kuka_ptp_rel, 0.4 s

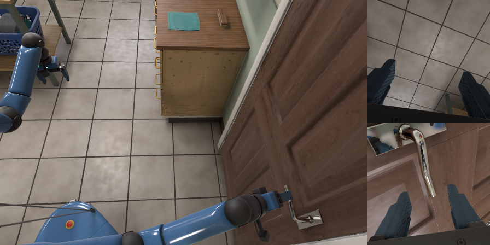R joints 31 30 82 3 -51 -85, 701 -574 1050, 77 -41 -48, -35 35 -87, 54. L joints 33 27 88 0 -112 21, 506 497 936, 4 2 -100, -82 58 -2, 94. Torso joints 705. Camera 298 -421 1828, 43 30 -85, 66 -74 7

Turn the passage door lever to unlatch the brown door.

R: PTP_REL {A1 -0.17, A2 6.35, A3 -15.25, A4 0.30, A5 8.94, A6 -0.50}
L: PTP_REL {A1 0.08, A2 -0.05, A3 0.10, A4 0.05, A5 -0.04, A6 -0.06}
